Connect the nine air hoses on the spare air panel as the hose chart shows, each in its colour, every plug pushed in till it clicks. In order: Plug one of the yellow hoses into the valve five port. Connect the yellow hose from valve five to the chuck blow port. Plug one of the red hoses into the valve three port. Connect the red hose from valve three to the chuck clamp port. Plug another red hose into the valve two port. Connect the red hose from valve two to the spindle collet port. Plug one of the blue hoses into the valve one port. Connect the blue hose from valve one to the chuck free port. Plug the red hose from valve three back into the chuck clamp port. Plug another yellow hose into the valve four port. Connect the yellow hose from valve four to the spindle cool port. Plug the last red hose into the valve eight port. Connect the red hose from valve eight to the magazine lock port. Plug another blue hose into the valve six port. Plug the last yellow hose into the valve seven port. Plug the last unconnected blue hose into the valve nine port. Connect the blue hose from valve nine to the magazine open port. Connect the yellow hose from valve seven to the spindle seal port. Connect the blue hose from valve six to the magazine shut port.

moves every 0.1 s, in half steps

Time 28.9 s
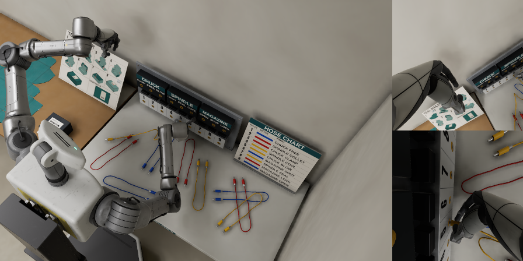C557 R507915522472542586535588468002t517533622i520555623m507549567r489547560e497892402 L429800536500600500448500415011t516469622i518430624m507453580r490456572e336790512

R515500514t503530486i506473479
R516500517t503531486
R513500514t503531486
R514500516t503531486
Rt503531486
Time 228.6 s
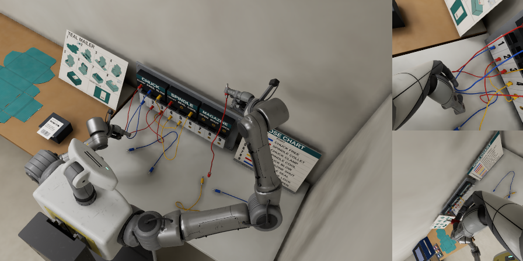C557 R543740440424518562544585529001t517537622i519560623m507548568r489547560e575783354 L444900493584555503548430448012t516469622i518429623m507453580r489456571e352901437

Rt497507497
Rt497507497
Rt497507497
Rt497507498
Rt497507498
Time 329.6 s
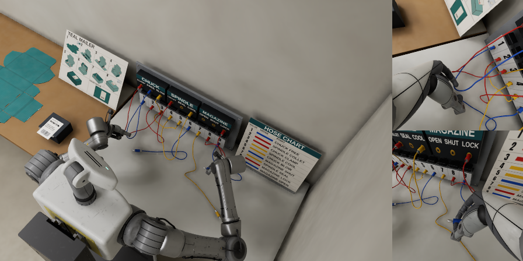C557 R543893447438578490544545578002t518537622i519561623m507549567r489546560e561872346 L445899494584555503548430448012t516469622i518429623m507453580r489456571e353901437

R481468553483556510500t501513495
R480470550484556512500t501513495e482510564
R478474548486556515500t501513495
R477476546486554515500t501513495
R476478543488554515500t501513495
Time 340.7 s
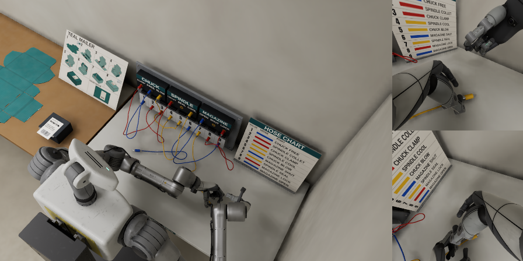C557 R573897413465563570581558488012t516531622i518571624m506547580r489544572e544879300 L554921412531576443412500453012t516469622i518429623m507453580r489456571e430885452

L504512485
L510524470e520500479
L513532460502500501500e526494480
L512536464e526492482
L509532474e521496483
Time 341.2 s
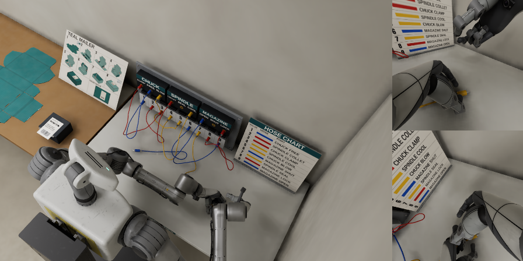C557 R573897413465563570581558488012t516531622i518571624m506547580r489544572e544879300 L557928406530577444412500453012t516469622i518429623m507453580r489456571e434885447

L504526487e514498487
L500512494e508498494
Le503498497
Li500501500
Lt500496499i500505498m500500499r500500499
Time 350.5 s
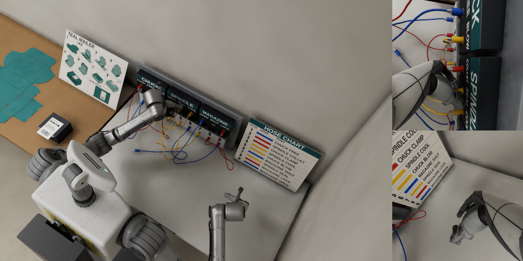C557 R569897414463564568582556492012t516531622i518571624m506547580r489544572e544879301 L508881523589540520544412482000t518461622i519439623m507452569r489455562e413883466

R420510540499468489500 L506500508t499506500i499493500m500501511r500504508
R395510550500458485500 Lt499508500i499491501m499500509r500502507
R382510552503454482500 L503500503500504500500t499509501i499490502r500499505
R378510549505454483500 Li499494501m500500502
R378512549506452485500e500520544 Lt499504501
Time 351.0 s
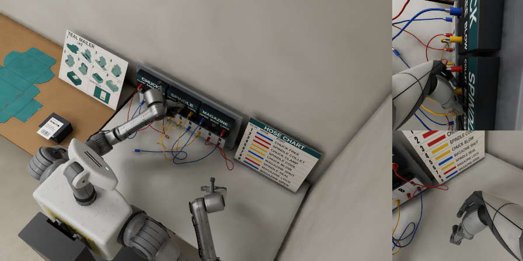C557 R541901427450569552586544525012t516531622i518571624m506547580r489544572e543884308 L509881524589541520544412482014t516470622i517427624m507453580r489456571e414882466

R379512554506452485500e500520552 L498498501t500500501r500500501
R379512554508452486500e496522559 L484492498t500498500
R379512554510452486500 L467484493i500501500e475504508
R378512551510452486500 L447478483i500502500
R378512551512452487500 L431474471i500502500
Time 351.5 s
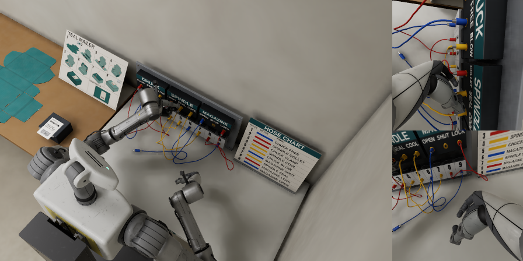C557 R509905440441574533572529563012t516531622i518571624m506547580r489544572e542890324 L501878521589540520544412481012t516469622i518428624m507453580r489457572e409884467

R376512551513452489500 L423476448i500502500
R378514551513452491500 L421484433e451534476
R378512551515452492500 L416498429503506503500e439536473
R379514554517454492500 L410516434504512507500e426536469
R379514554516454494500 L403534446509516511500e409534469
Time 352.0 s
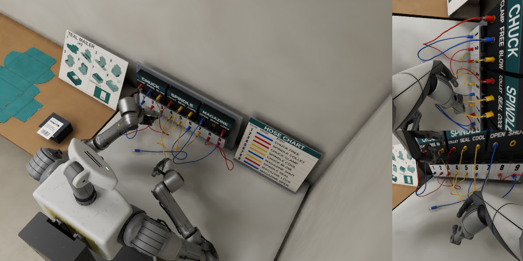C557 R477909453438576516541514590012t516531622i518571624m506547580r489544572e537896344 L480878505589542516545414477012t516469622i518429624m507453580r489457572e395893460

R379514554516452496500 L399548460513520514500e391528468
R385518555518454497500 L399558468515524514500e381522465
R399524559517458498500 L400562470515524514500e375516457
R437536562513468499500 L401560468517524513500e375510451
R478544564508480500500 L407556470517522513500e378500448
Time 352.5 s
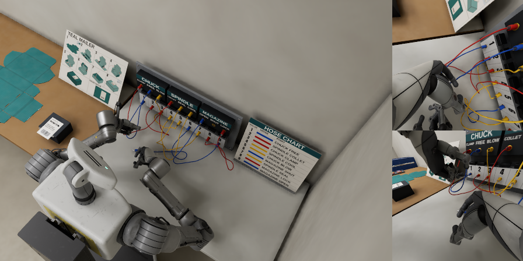C557 R453916468437577503506501600012t516531622i518571624m506547580r489544572e532895366 L454893497586551506548425455012t516469622i518429624m507453580r489457572e364899449

R507544556 L426546475514518510500e403494454
R520536541 L451530482509512507500e434494467
R517520521 L476514489
R511506507
R504500499502500501500
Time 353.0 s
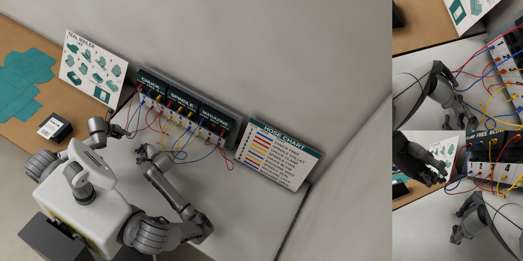C557 R456922475436577502504500600012t516531622i518571624m506547580r489544572e532892372 L445899494584554502547429448012t516469622i518429624m507453580r489457572e349898441

L501498498
R501498498
hold
hold
L501498496
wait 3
R510498509
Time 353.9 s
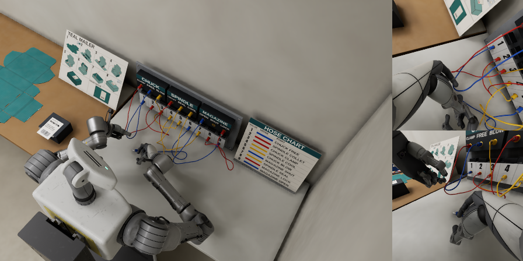C557 R456922475436577502504500600012t516531622i518571624m506547580r489544572e532892372 L445899494584554502548429448012t516469622i518429624m507453580r489457572e349898441

R518494524
R529492539
R533490546
R530492541
R521492531
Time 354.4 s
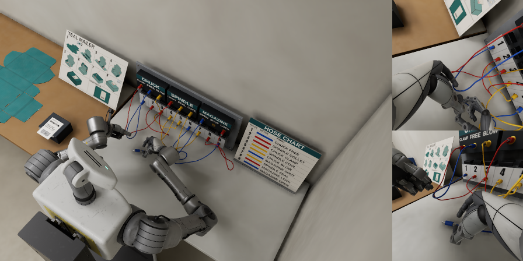C557 R463921486436577502503500600012t516531622i518571624m506547580r489544572e535887380 L445899494584554502548429448012t516469622i518429624m507453580r489457572e349898441

R510494515500502500500 L501498496
hold
hold
R501498496
hold
hold
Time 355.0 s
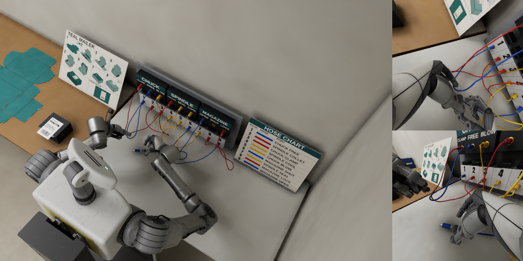C557 R464921487436577503504500600012t516531622i518571624m506547580r489544572e535886381 L445899494584554502548429448012t516469622i518429624m507453580r489457572e349898441

R484512500500496500500
R468526504500494500500
R460534503500494500500
R464536503502496501500
R473534501
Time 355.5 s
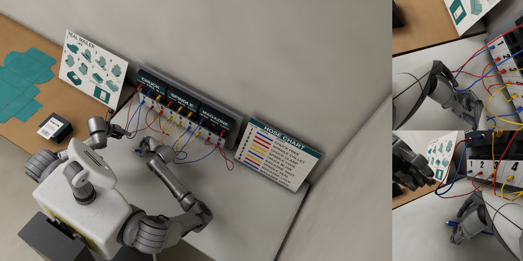C557 R457928488436576500500500600012t516531622i518571624m506547580r489544572e530888384 L445899494584554502548429448012t516469622i518429624m507453580r489457572e349898441

R484526498
R493514496
hold
Ri500499500
Rt500504499i500495498m500500499r500500498
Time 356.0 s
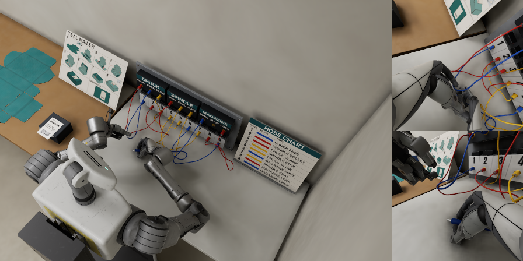C557 R454931488435576500500500600011t517531621i518571623m506547580r489544572e527890384 L445899494584554502548429448012t516469622i518429624m507453580r489457572e349898441

Rt500508499i501491497m501500496r500500497
Rt500509498i501490496r500500497
Rt499496502i499504502m500501502r500500502
Rt499493502i499508503m500500502
Rt499492503i499508503m500500502
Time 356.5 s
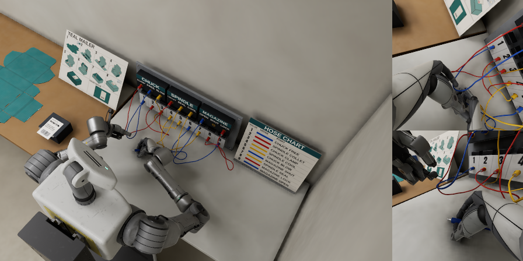C557 R454931488435576500500500600007t517535621i518568623m507547579r489544571e527890384 L445899494584554502548429448012t516469622i518429624m507453580r489457572e349898441

Rt498493502i499504501m500500501
Rt499494502
Rt499496501
R501504496t500503501i500496500
Rt501504500i501495500
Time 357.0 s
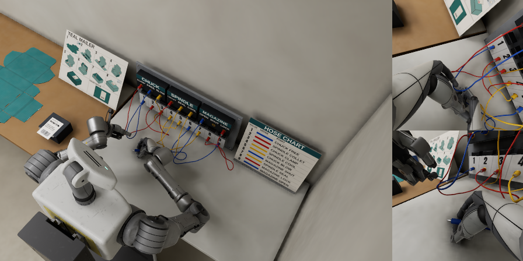C557 R454931489435576500500500600011t517532622i518571624m507547580r489544572e527890384 L445899494584554502548429448012t516469622i518429624m507453580r489457572e349898441

Ri501495500
Rt501505500i501495500
Ri500495500
Rt500504501i500495500
Rt500502500i500497499
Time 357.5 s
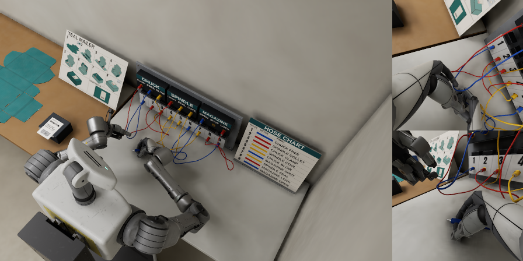C557 R454931488435576500500500600002t517537622i519564624m507547580r489544572e527890384 L445899494584554502548429448012t516469622i518429624m507453580r489457572e349898441

Rt501508497i502491496m500500498r500500497
Rt502514495i503486493m500500496
Rt502515495i503485493r500500497
Rt501515495m500500497r500500497
Rt501514495m500500497r500500497
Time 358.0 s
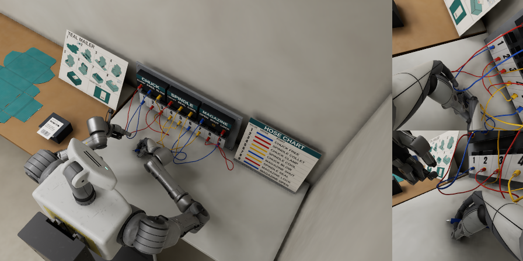C557 R454931488435576500500500600000t518538622i521562624m507547575r489544568e527890384 L445899494584554502548429448012t516469622i518429624m507453580r489457572e349898441

Rt501514495m500500497r500500497
Rt501514495i500486492m500500497r500500497
Rt501514495m500500497r500501497
Rt501514495m500500497r500501497
R505486497498504499500t501514495m500501497r500501497e509492505
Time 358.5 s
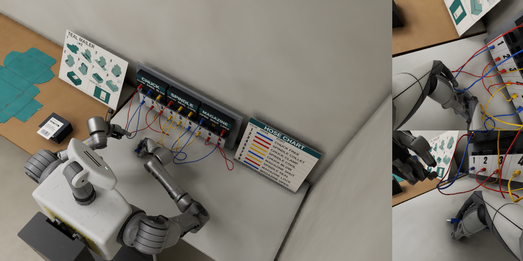C557 R454931488435576500500500600000t518538621i519562623m507547570r489545563e527890384 L445899494584554502548429448012t516469622i518429624m507453580r489457572e349898441

R513464497494508500500t501514496e514490502
R526436497492516500500t501512496i503488494m500501498r500501498e514494495
R539416494487526501500t501514495i503487493m500501499e515496492
R550412491482538503500t501515495i503486493e513496491
R561418490478546504500t500514495
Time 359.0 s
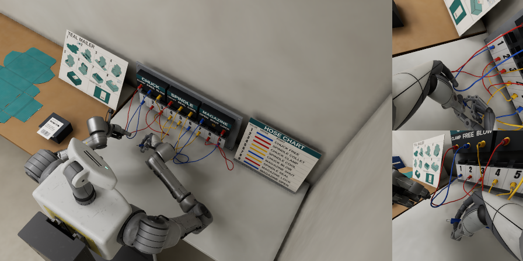C557 R462915488435576505519510598001t518538622i521562624m507549568r489546560e531889382 L445899494584554502547429448012t516469622i518429624m507453580r489457572e349898441

R566430487476550506500t501514495
R568440486477552508500t501514494
R568446486478552511500t500514494
R568450486478552513500t500514495
R568452486479552515500t500514495
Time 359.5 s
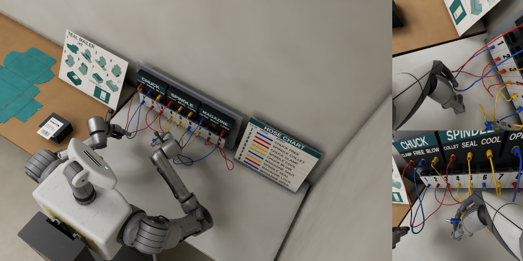C557 R480900485434573521558531575001t518538622i521562624m507549568r489546560e531890380 L445899494584554502548429448012t516469622i518429624m507453580r489457572e349898441

R568452486481552517500t500514495
R568456486483552518500t501514495
R566458485482552520500t501514495e497496510
R567462483483552522500t501514495e498498508
R569464484487552523500t501514494
